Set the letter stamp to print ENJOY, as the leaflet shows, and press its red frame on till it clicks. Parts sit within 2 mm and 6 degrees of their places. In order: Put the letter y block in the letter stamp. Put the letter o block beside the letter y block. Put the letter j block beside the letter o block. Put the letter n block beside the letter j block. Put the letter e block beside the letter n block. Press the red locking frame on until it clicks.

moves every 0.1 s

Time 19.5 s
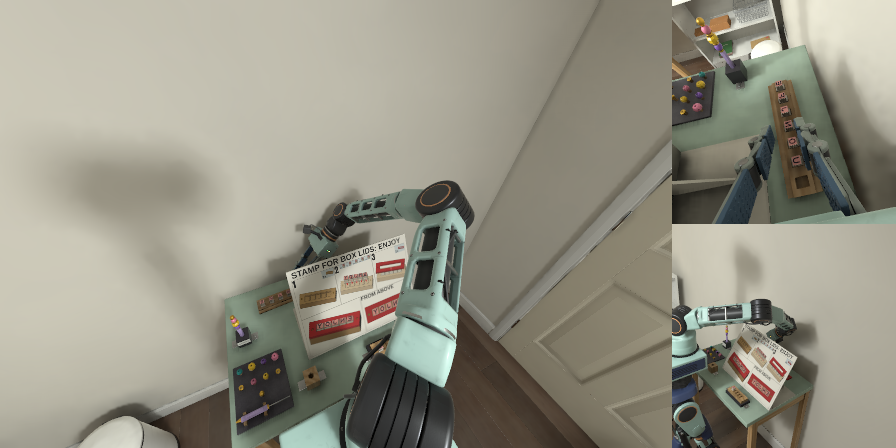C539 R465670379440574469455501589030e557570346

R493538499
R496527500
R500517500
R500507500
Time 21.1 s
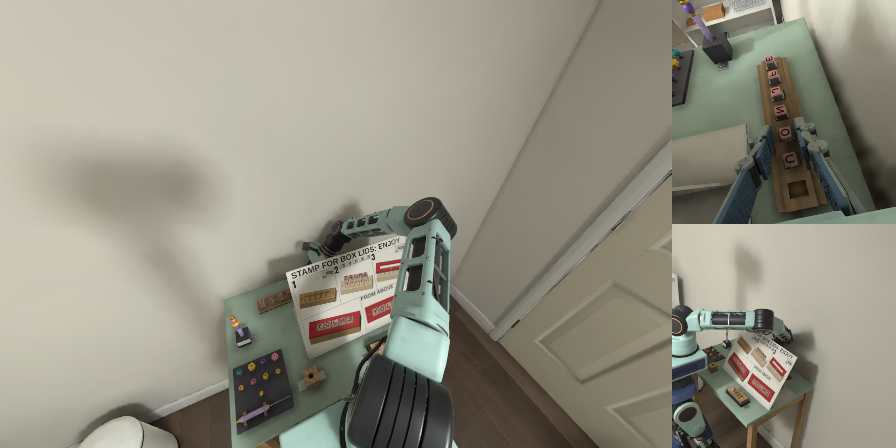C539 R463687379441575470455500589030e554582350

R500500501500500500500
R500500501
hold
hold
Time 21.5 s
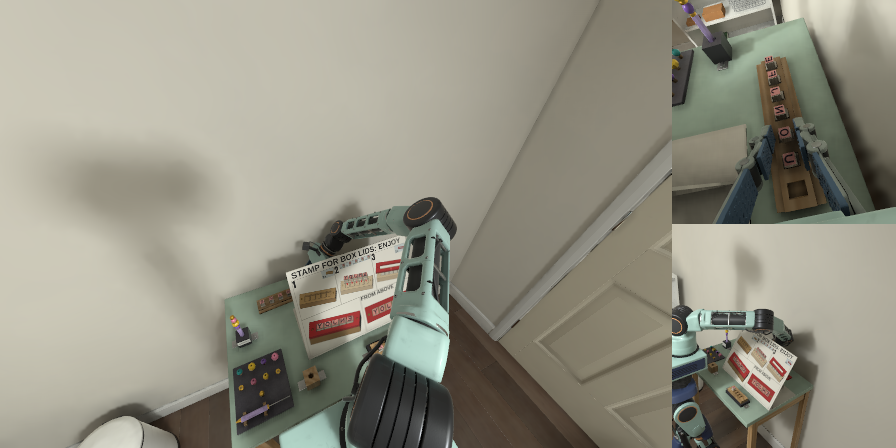C539 R463687379441575470455500589025e554583350

hold
hold
hold
hold
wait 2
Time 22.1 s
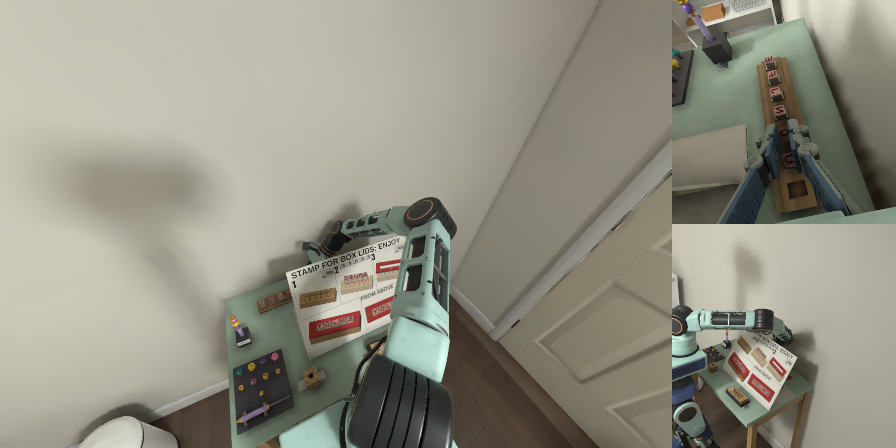C539 R463687379440575470455500589014e554583350

R500490500
R500479500
R501466500
R503457499
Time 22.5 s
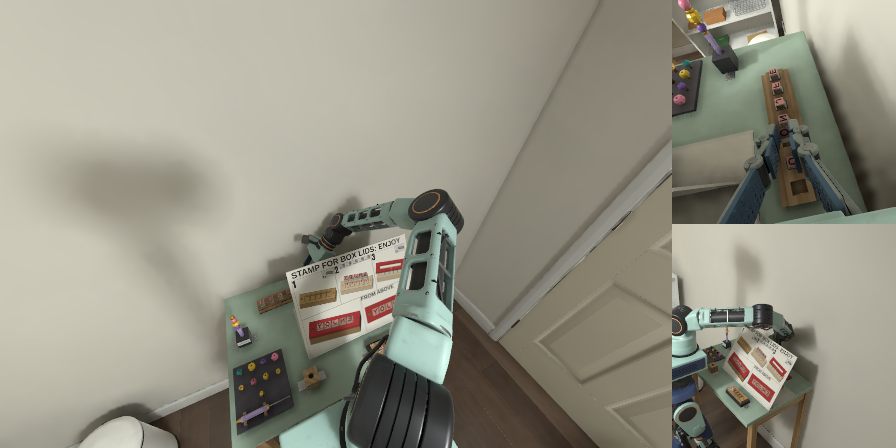C539 R463679379441575470455500589014e555576348

R508451500
R514449501
R517449500499500501500
R518449500
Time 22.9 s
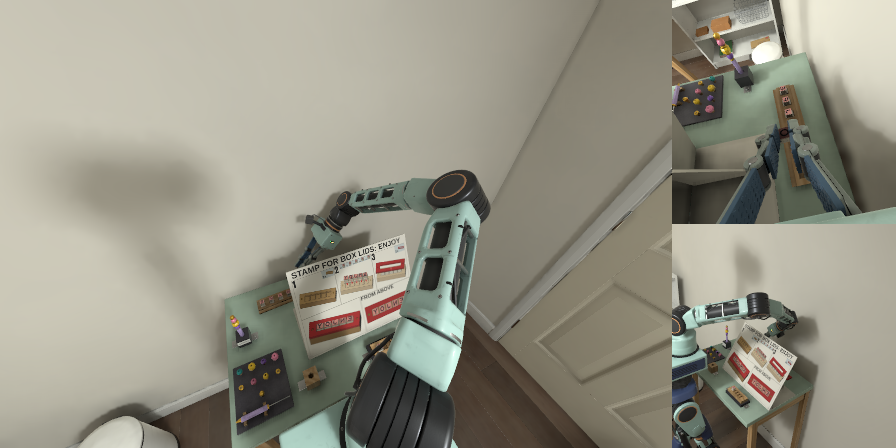C539 R469657379441575471455500590014e559562341

R519448498
R519450497499500500500
R520450496
R522451494500500501500
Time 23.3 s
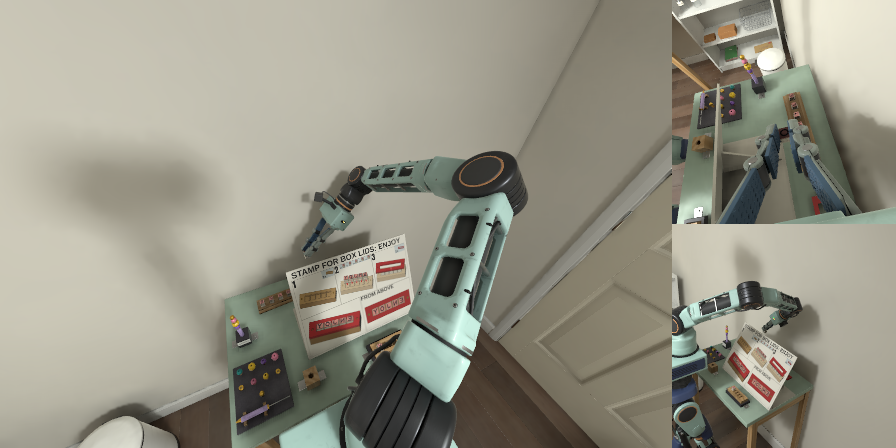C539 R478632378440575471456500590014e564549332

R524452490
R527455484499500500500
R530463478499500500500e510474465
R533472473
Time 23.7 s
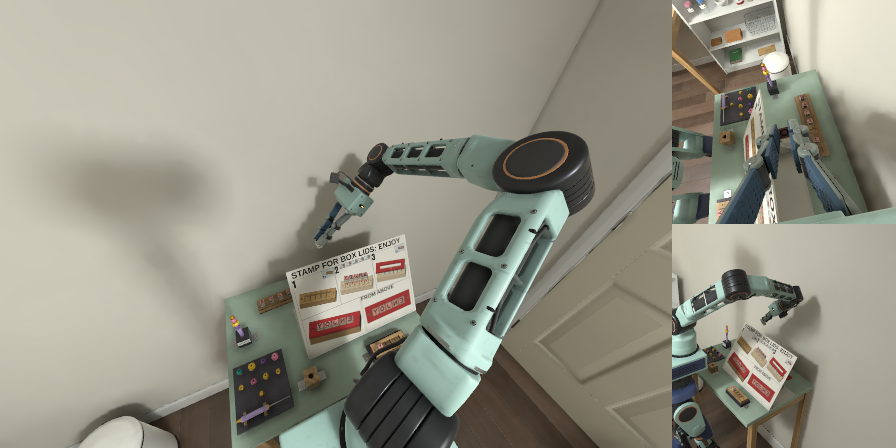C539 R489616372440575472457499590014e569537317

R536487468499500501500
R538503466
R537518466
R534529469499500500500
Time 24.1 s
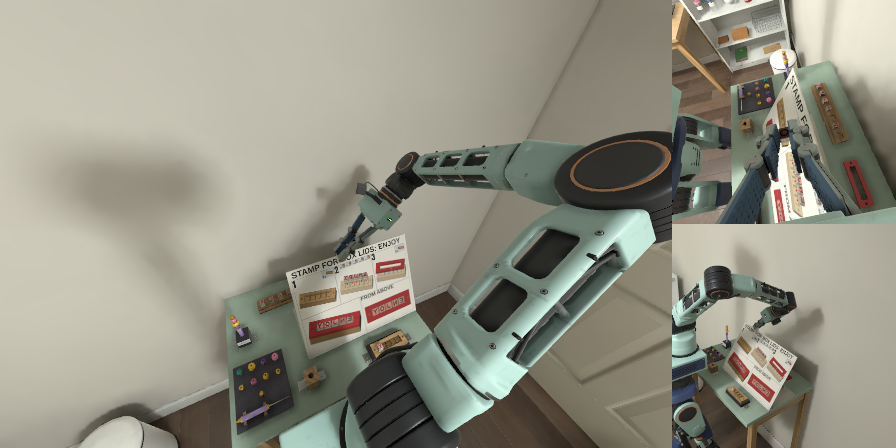C539 R507617356439574472458499591014e577532301

R531535472
R530537474
R529539475500500499500
R528541476
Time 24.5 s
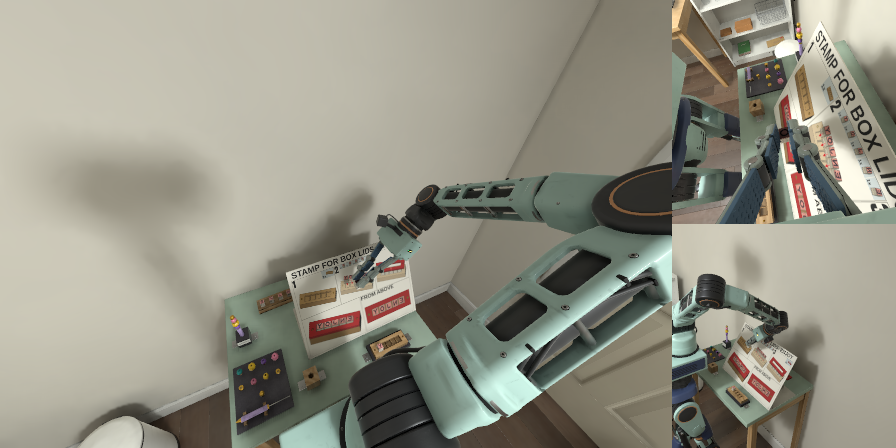C539 R520634345439574472458500591014e585536294

R528543478
R527543479
R526543480500501499500
R525543480
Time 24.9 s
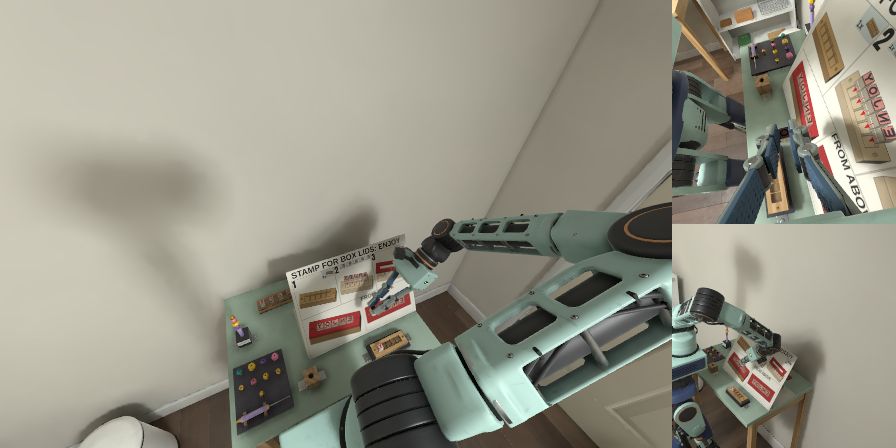C539 R531652336438574472459500591014e593545290

R525543480
R525544480
R521542483
R514539486
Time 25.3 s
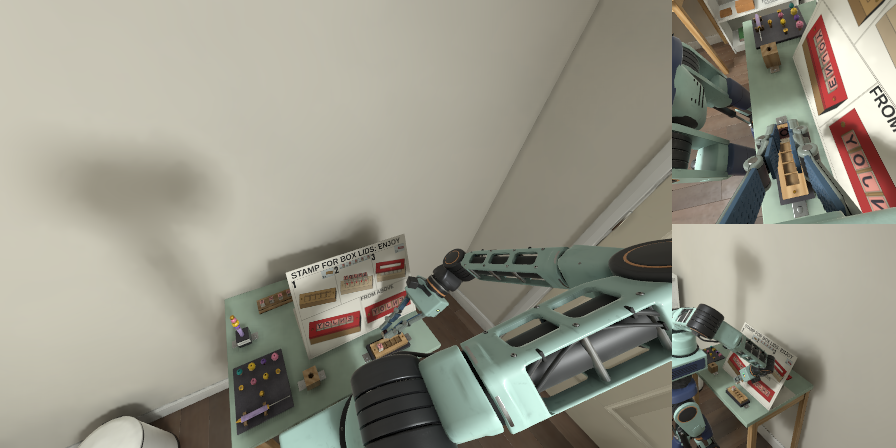C539 R540671328438573473459499591014e600556288

R506532492500500498500
R500523496
R498511499
R499503500
